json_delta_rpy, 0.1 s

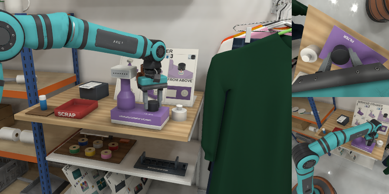R 807 -66 82, 0 -1 -100, -91 42 0, 50. Camera 30 -729 443, 71 64 -30, 67 -74 -1

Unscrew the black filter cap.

{"arm": {"grip": 0.58}}
